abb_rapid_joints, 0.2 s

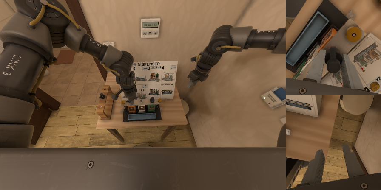R joints 106 39 -118 102 -70 9 123, 524 -314 1010, 0 0 -100, 48 -88 0, 34. L joints 106 4 -127 111 -51 3 -48, 443 78 952, 0 0 -100, 86 51 0, 29. Torso joints 812. Base. Head 0 56. Camera 121 -1 1496, 56 0 -83, 0 -100 0
T_ROB_R: MoveAbsJ [106.1,39.3,-118.2,102.1,-70.1,8.6,122.5], vmax, fine, tool0;
T_ROB_R: g_MoveTo 33.7;
T_ROB_L: MoveAbsJ [105.7,4.5,-127.5,110.9,-50.7,2.8,-47.5], vmax, fine, tool0;
T_ROB_L: g_MoveTo 28.7;
Set_torso [812.1];
Set_base [0.0,0.0,0.0];
Set_head [-0.1,56.2];

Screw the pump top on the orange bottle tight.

T_ROB_R: MoveAbsJ [106.1,39.3,-118.2,102.1,-70.0,8.5,122.5], vmax, fine, tool0;
T_ROB_L: MoveAbsJ [106.1,4.1,-128.3,110.8,-49.8,3.1,-78.5], vmax, fine, tool0;
T_ROB_L: g_MoveTo 0.0;
Set_base [0.1,0.0,0.0];
